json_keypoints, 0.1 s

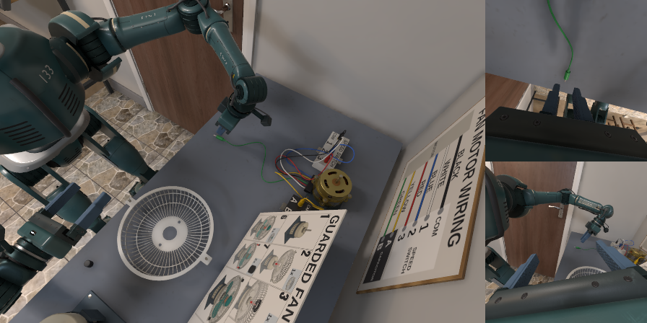R 364 -92 186, -10 99 -7, 90 12 41, 110. L 453 284 72, -40 -2 -92, 4 -100 1, 25. Base. Camera 738 -115 687, -24 46 -86, 85 52 4
{"right": {"points": [376.3, -211.3, 194.0, 305.3, -100.2, 158.7, 422.6, -84.3, 212.6]}, "left": {"points": [500.9, 286.7, 182.4, 454.1, 261.6, 72.4, 452.4, 306.9, 72.2]}, "base": [0.0, 0.0, 0.000]}

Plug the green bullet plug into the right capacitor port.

{"right": {"points": [376.2, -211.2, 194.2, 305.3, -100.1, 158.9, 422.5, -84.2, 212.7]}, "left": {"points": [493.0, 287.1, 169.4, 444.1, 262.1, 60.3, 442.3, 307.3, 60.1]}, "base": [-0.1, 0.0, 0.000]}
